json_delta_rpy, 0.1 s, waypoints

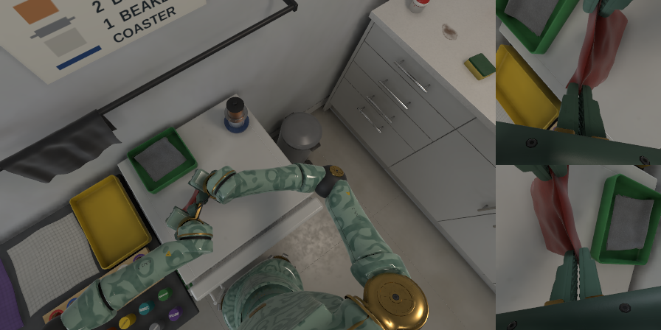R 536 -59 1006, 40 27 -88, 79 39 48, 5. L 491 24 1007, 50 6 -87, -78 -40 -48, 3. Base. Camera 307 -72 1795, 25 -18 -95, -58 -82 0

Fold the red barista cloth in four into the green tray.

{"right": {"position": {"x": 3.7, "y": 1.7, "z": 0.2}, "rotation": {"roll": 1.1, "pitch": -2.2, "yaw": -5.0}, "grip": 0.06}, "left": {"position": {"x": 11.0, "y": 5.6, "z": 0.2}, "rotation": {"roll": 1.1, "pitch": -2.2, "yaw": -5.0}, "grip": 0.00}, "base": {"forward": 0.1, "left": 0.2, "turn_left": 0.0}}
